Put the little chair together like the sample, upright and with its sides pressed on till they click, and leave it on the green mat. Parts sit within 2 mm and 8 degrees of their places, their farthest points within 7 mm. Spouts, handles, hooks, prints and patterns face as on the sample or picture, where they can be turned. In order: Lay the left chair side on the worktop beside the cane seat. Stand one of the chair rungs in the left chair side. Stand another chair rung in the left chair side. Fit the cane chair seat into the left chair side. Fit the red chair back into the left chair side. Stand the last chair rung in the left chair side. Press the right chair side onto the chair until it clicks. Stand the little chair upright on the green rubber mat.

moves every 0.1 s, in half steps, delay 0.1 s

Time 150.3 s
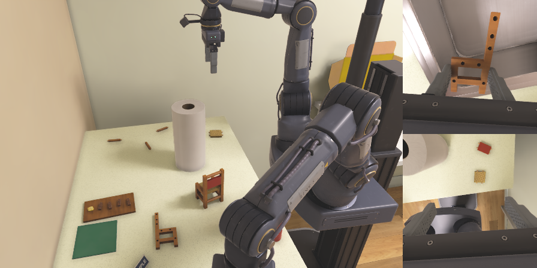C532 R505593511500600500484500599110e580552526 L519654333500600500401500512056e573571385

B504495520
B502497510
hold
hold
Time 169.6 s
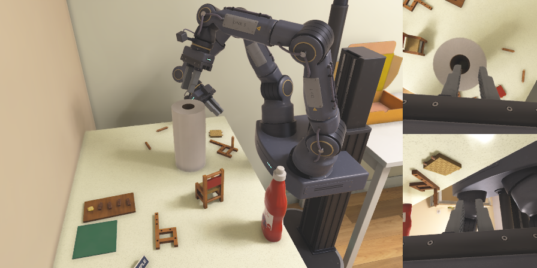C532 R517651537567557452558501582017e536564557 L486602485466591475442501582027e571557456

hold
hold
hold
hold
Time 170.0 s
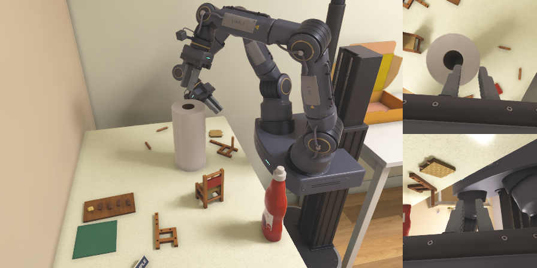C532 R517651538567557453558500582017e536564559 L486602486466591476442500582027e571557458

hold
hold
hold
R500488513504500506500 L496504511
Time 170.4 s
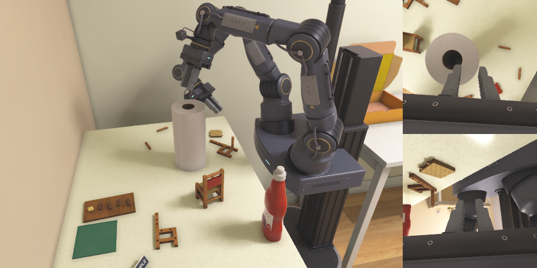C532 R517651539567557452558500582017e535564559 L486602487466591476442500582027e571557458

R496478528509500512500 L486514527
R491468548512500519500 L474528548
R485460565518500526500 L466542562
R483462575521500529500 L462554569
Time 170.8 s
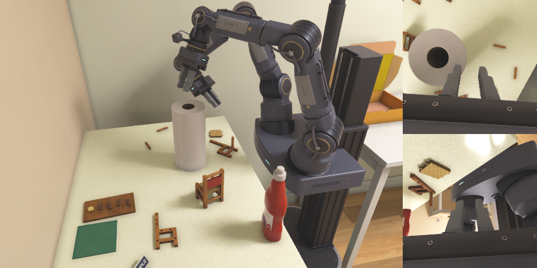C532 R516646546560567457558501582017e541561563 L482606494466591476442501582027e567558462

R482466579522500532500 L462562569
R481474580522500532500 L463568567
R481478580524500532500 L463572565
R481482580525500531500e554490539 L464574563
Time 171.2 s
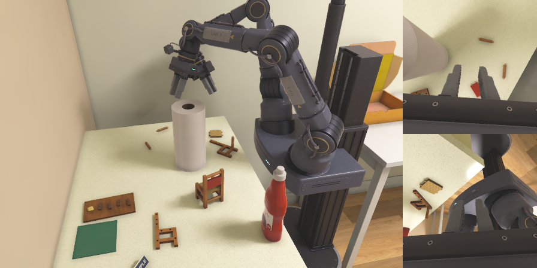C532 R510639566539588471558501582017e558555576 L472623511467591475442501582027e552566476

R482486577523500530500 L467572560
R481490576522498532500 L469574557
R480494578522500532500 L469578557
R481502576523500530500 L469580555
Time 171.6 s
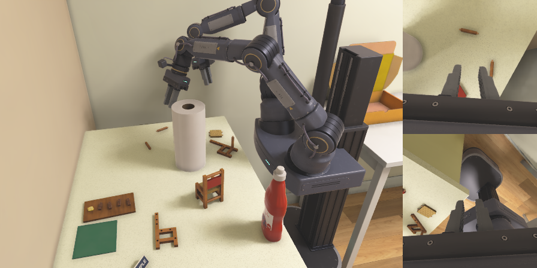C532 R505637584517598487558501582017e570555588 L464640524467591475442501582027e543576488

R483508568520500527500 L471580549
R488510551516500521500 L476578542
R494508534512500515500 L481570534
R499504515 L488552521
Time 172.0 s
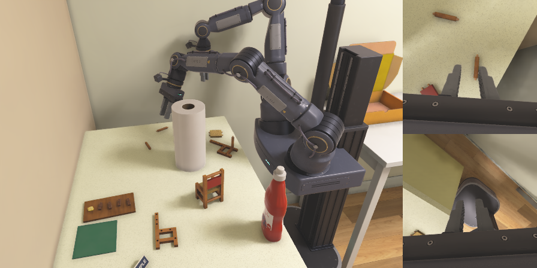C532 R502639596501600499558500582017e577557598 L458657534467591475442501582027e536588498

L496534511
R503498499502500501500 L499514504
hold
L503498499
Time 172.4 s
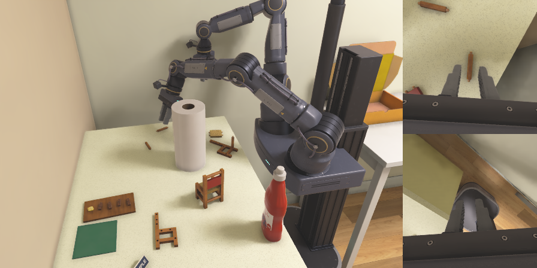C532 R502639597500600500558500582017e577558599 L457662536466591476442501582027e535591500

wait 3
R503498497 L503498497
R506498496
L503496497
hold
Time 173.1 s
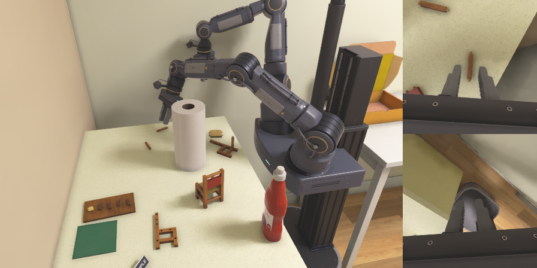C532 R502639596500600500558500582017e577558599 L457662536466591476442500582027e535591499

hold
hold
L501512498
L501524498499500502500
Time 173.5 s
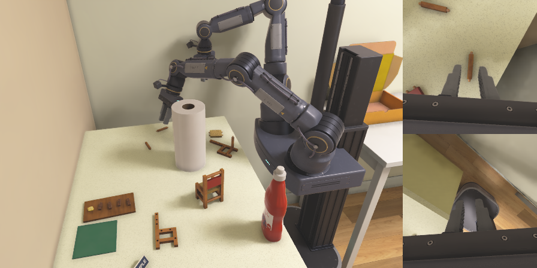C532 R502639596500600500558500582017e577558599 L457662536466591476442500582027e535591499

L501530498e490514498
L502530501
L501524498
L501514498
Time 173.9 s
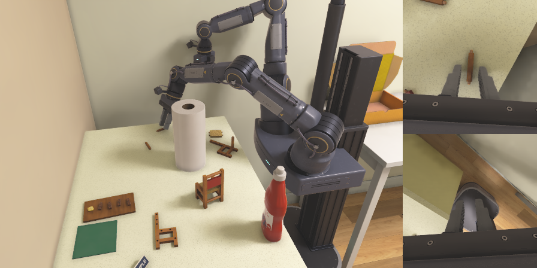C532 R502639596500600500558500582017e577558599 L457668536466591475442500582027e533593499

hold
hold
L503498499502500501473
hold
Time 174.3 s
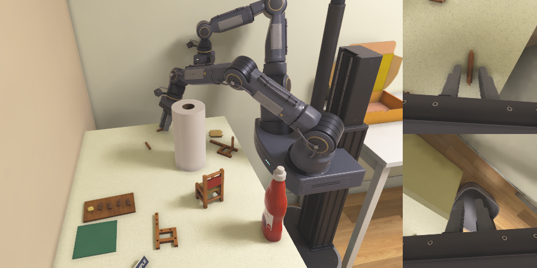C532 R502639596500600500558500582017e577558599 L457670536465591476442500582027e533594499

hold
hold
hold
hold
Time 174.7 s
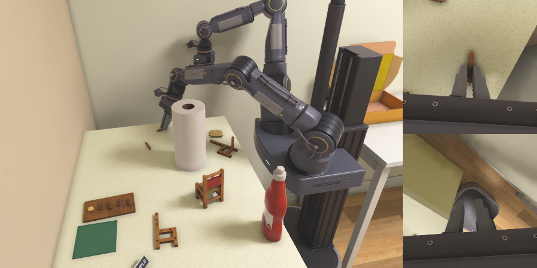C532 R502639596500600500558500582017e577558599 L457670536465591476442500582008e533594499

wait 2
L503480499
L506460496
L519442490504498501500
L537440482508494501500
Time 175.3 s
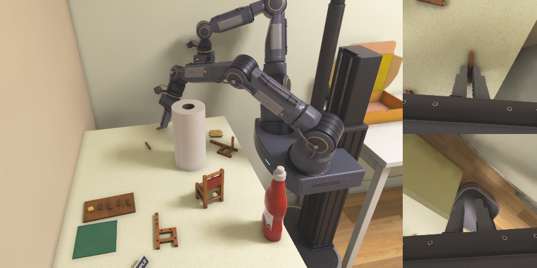C532 R502639596500600500558500582017e577558599 L457664535465591476442499582008e535589497

L559446468516492502500
L578456456522490504500
L588462451526486503500
L594466452532486501500
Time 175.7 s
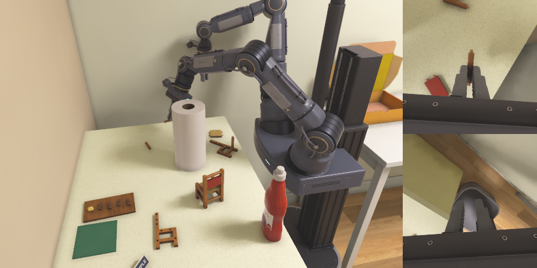C532 R502639596500600500558500582017e577558599 L468655529464592484438489578008e543576487

L591472450532486499500
L586474451535484498500
L579476452536482496500
L570478455534484495500
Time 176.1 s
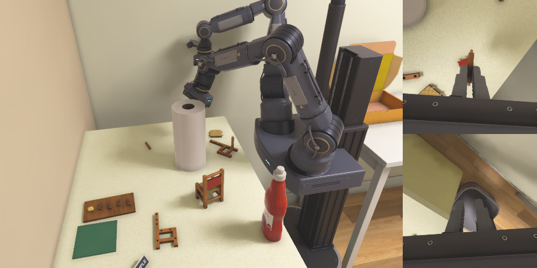C532 R502639596500600500558500582017e577558599 L488648519464593503430471565008e560561467

L564480460534484495500
L559482460534484493500
L554484462534484493500
L552484464535484492500
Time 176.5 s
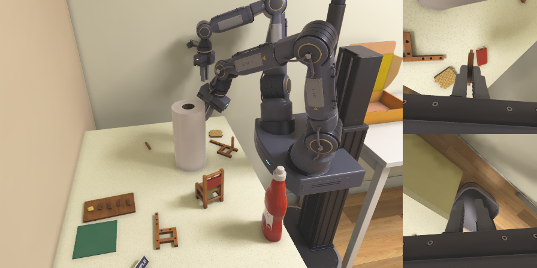C532 R502639596500600500558500582017e577558599 L503643509465590525421458544008e579556448

L550486463536486490500
L547488464534486489500
L545488465535486487500
L544488467533488486500
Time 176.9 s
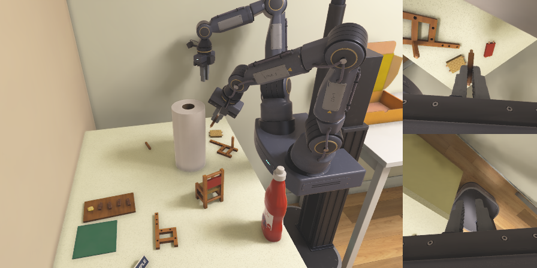C532 R502639596500600500558500582017e577558599 L513641501468584544414455523008e594556440

L542488466533488485500
L541488468534488483500
L534490470534490483500
L529492472532490482500
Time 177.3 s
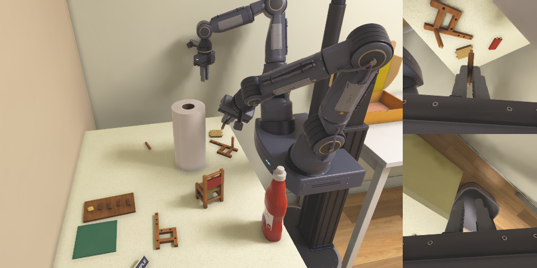C532 R502639596500600500558500582017e577558599 L522638494472574561408462504008e604556439

L522494474530490481500
L517498476531492479500
L508502479531494479500
L498506482531494479500
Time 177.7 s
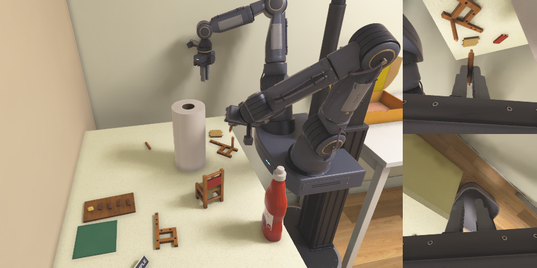C532 R502639596500600500558500582017e577558599 L526637489476563574404474491008e604556439

L488512485530494477500
L483518489527496478500
L481532493521496482500
L484544496515498488500
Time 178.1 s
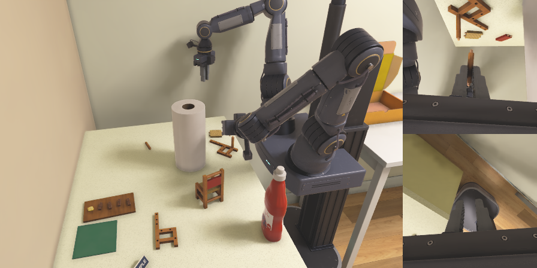C532 R502639596500600500558500582017e577558599 L523641486483546587402496483008e587560433

R502498501 L494554500508500495500
L500562500
L502554501
L503540499
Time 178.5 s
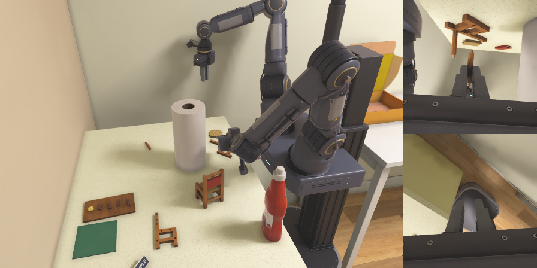C532 R502639596500600500558500582017e577558599 L521653486484542589402501482008e575565428

L503522499
hold
L502498501
L502498501500500500500
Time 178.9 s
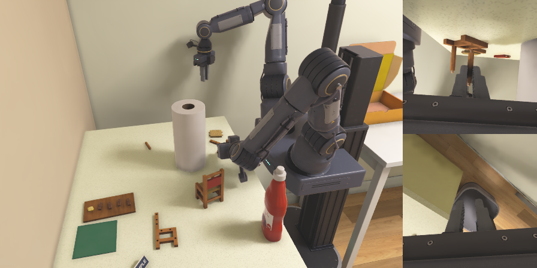C532 R502639596500600500558500582017e577558599 L521657485484542589402500482008e573567427

hold
hold
L502498501
L501500503
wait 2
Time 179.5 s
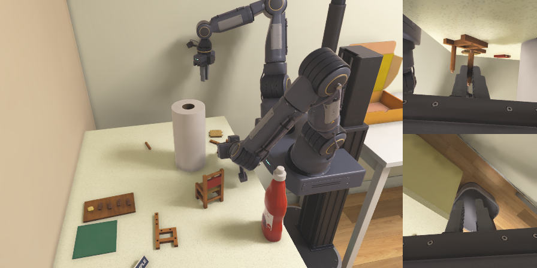C532 R502639596500600500558500582017e577558599 L521657486484542589402501482008e572567427

hold
L501502503500498500500
L500506504
L500510504
L502510501
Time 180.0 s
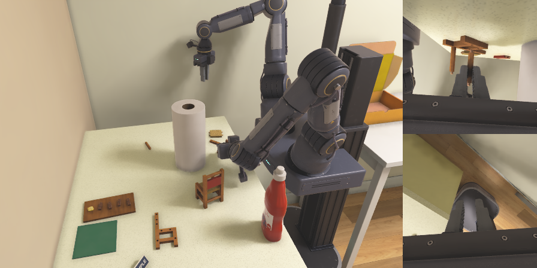C532 R502639596500600500558500582017e577558599 L521658487483542589402501481008e571567427

L503510499
L503510499
L502512501
L503516499498500499500
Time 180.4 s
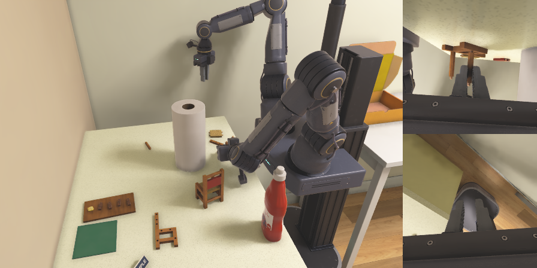C532 R502639596500600500558500582017e577558599 L521661487483542589402500481008e569569426

L503516499496500499500
L503520499492500499500
L503522499
hold
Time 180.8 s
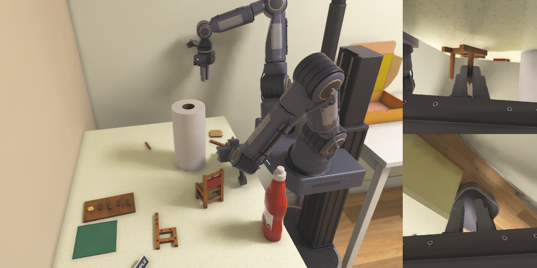C532 R503639596500600500558500582017e577557599 L521661487483541589402500481008e569569426

hold
L503510499494500498510
L502500501499500497500
L502498501
hold
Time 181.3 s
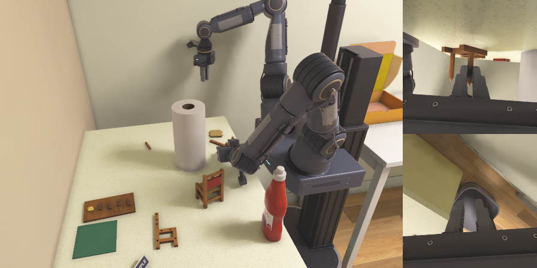C532 R502639596500600500558500582017e577558599 L521661487483541590402501481012e569569425

hold
hold
hold
hold
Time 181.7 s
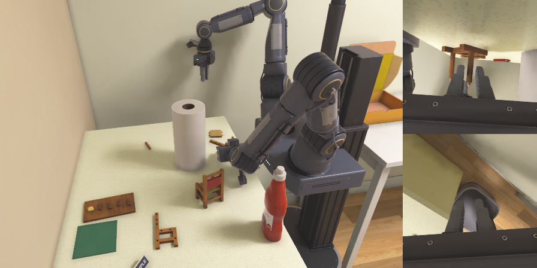C532 R502639596500600500558500582017e577558599 L521661487483542589402501481018e569569426

R505496481500494504540 L502490494
R510492457499488508540 L504478489
R515492429500482513540 L506466483
R519496409501478515540 L506460479
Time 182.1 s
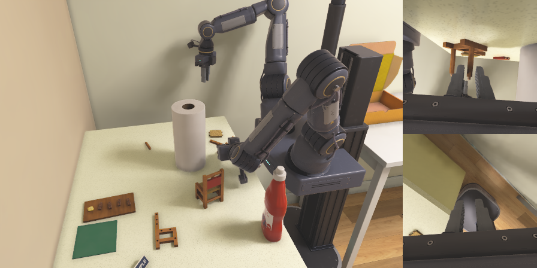C532 R504638587494600500551503586028e581561605 L521657484483542589402501481018e573566427

R518504398502476518538e503514527 L504468482
R518512392504474518500e493506512 L502478488
R520520394504474518500 L502490494
R520526392504474518500
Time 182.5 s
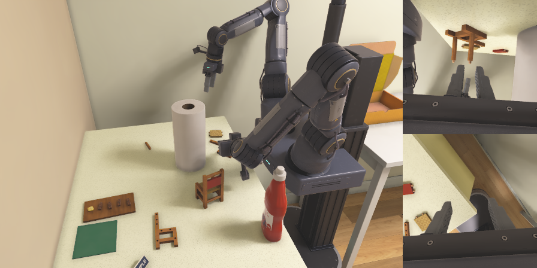C532 R508641564481598500533506594065e580562608 L522652482484542589402501481018e578564428

R520530394504474518500
R519534396506474519500
R518540398506474517500
R519544402507476515500
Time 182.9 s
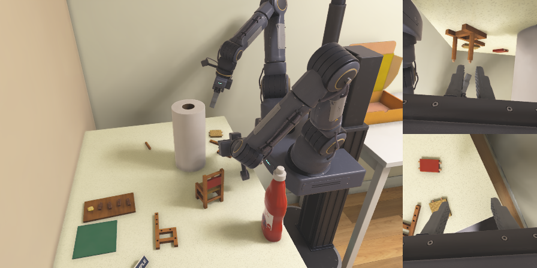C532 R511648542467595500513504599066e575556595 L522652482483542589402501481018e578564428

R517550413507480515500
R515554425506482513500
R510546448503488510500e491488407
R507534470500492504500
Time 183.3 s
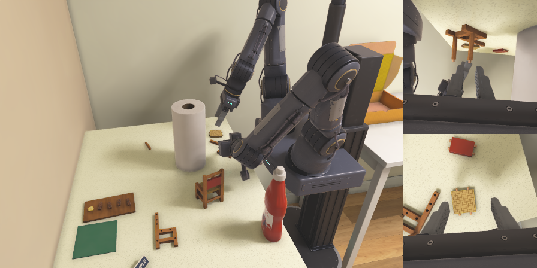C532 R514658526459591500501500600066e571552578 L522652481483542589402501481018e578564428

R502518488499496502500
hold
hold
R501498503
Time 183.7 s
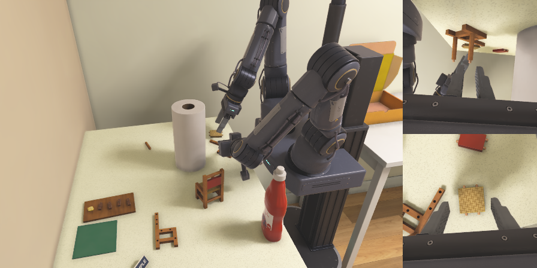C532 R515661524458591499498500600066e570552569 L522652481483542589402501481018e578564428

hold
L502498501
R500500504
R499500504
hold
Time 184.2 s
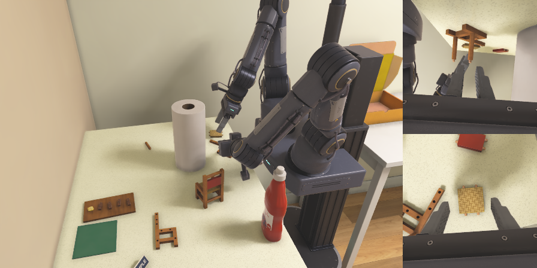C532 R514662524458591499498500600066e570552569 L522652481484542589402501481018e578564428

R501498503
hold
hold
R502510501
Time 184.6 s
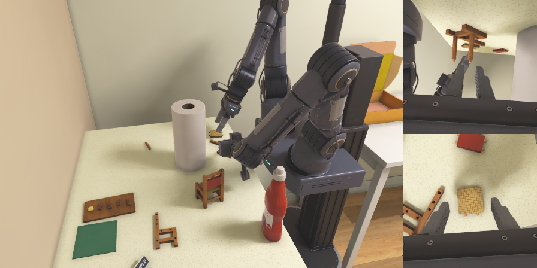C532 R514661524458591499498500600066e570552569 L522652481484542589402501481018e578564428

R502524501
R501530503
R503530503499500502500
R503524503
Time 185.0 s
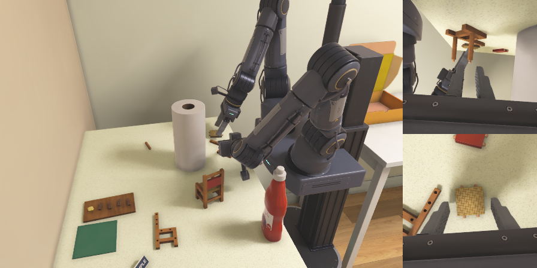C532 R514667524458591499498500600066e569552564 L522652481484542589402501481018e578564428

R502514501
hold
R502500501
hold
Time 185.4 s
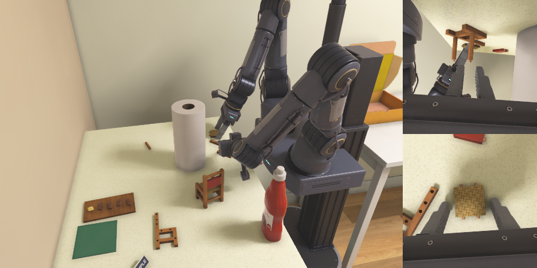C532 R514669524457590499498500600066e569552559 L522652481483542589402501481018e578564428

hold
R501498503500500500460
R501498503500500500460
R502500501500500500460
R502500501
R502498501500500500460
